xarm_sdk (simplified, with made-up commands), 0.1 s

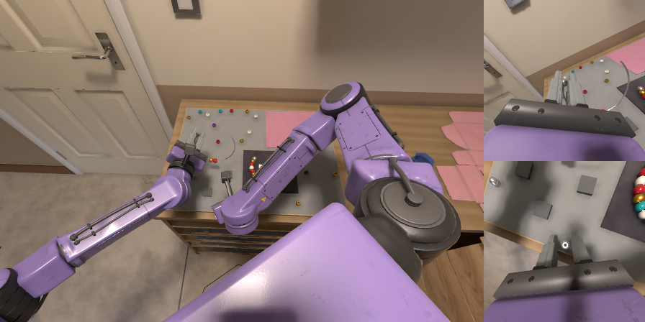R 354 -130 828, 50 -4 -87, -8 -100 0, 30. L 537 -151 972, 73 -67 -14, -62 -56 -54, 13. Base. Head -32 58. Camera 108 -37 1504, 44 -28 -85, -54 -84 0
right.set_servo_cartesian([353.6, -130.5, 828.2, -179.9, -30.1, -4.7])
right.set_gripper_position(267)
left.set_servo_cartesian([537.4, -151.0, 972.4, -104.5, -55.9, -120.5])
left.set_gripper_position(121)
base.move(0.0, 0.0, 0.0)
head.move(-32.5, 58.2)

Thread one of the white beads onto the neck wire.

right.set_servo_cartesian([353.7, -130.5, 828.1, -179.9, -30.1, -4.7])
right.set_gripper_position(0)
left.set_servo_cartesian([537.4, -151.0, 972.1, -104.6, -56.0, -120.5])
left.set_gripper_position(1)
